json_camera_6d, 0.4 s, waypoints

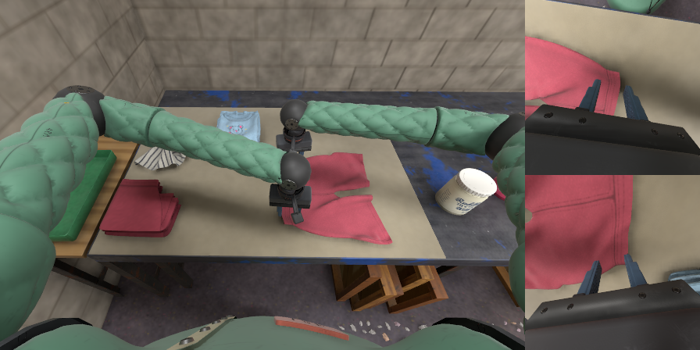R 109 -48 831, 7 60 79, -99 11 0, 42. L 81 116 709, 5 60 80, -99 -6 11, 41. Base. Head 0 52. Camera 1521, 0 -61 -79
{"right": {"position": [0.109, -0.048, 0.831], "rotation": [0.085, 0.790, -0.607, -0.994, 0.109, 0.003], "gripper": 0.042}, "left": {"position": [0.081, 0.116, 0.709], "rotation": [-0.112, 0.799, -0.591, -0.992, -0.060, 0.107], "gripper": 0.041}, "base": [0.000, 0.000, 0.000], "head": [-0.001, 0.899]}

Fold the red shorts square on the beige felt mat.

{"right": {"position": [0.086, -0.058, 0.851], "rotation": [-0.003, 0.791, -0.612, -0.997, 0.041, 0.059], "gripper": 0.042}, "left": {"position": [0.080, 0.117, 0.715], "rotation": [-0.009, 0.790, -0.613, -0.997, 0.037, 0.062], "gripper": 0.041}, "base": [0.000, 0.000, 0.000], "head": [-0.001, 0.899]}
